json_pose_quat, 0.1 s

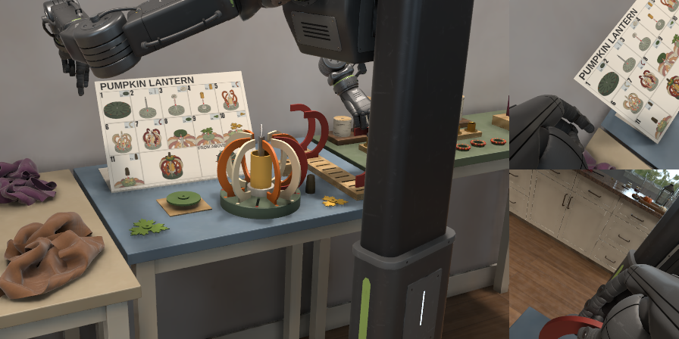R 216 -264 976, -7 -25 -96, -97 26 1, 2, tips 12 30 104, 20 44 105, 6 45 105, -8 34 51, -18 33 46. L 574 334 1111, 0 0 -100, -82 57 0, 45, tips 13 0 104, 13 -79 105, 6 -37 62, -8 -34 55, -18 -32 50. Base. Camera -823 1020 1472, 71 -61 -35, -65 -76 1
{"right": {"position": [0.216, -0.264, 0.976], "rotation": [0.107, 0.605, -0.785, 0.079], "gripper": 0.002, "thumb": [0.012, 0.030, 0.104], "index": [0.020, 0.044, 0.105], "middle": [0.006, 0.045, 0.105], "ring": [-0.008, 0.034, 0.051], "little": [-0.018, 0.033, 0.046]}, "left": {"position": [0.574, 0.334, 1.111], "rotation": [0.000, 0.462, -0.887, 0.002], "gripper": 0.045, "thumb": [0.013, 0.000, 0.104], "index": [0.013, -0.079, 0.105], "middle": [0.006, -0.037, 0.062], "ring": [-0.008, -0.034, 0.055], "little": [-0.018, -0.032, 0.050]}, "base": [0.000, 0.000, 0.000]}

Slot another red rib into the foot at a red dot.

{"right": {"position": [0.216, -0.264, 0.981], "rotation": [0.108, 0.605, -0.785, 0.079], "gripper": 0.000, "thumb": [0.014, 0.040, 0.101], "index": [0.019, 0.040, 0.103], "middle": [0.005, 0.040, 0.103], "ring": [-0.009, 0.034, 0.050], "little": [-0.018, 0.034, 0.045]}, "left": {"gripper": 0.046, "middle": [0.006, -0.037, 0.063], "little": [-0.017, -0.032, 0.049]}}
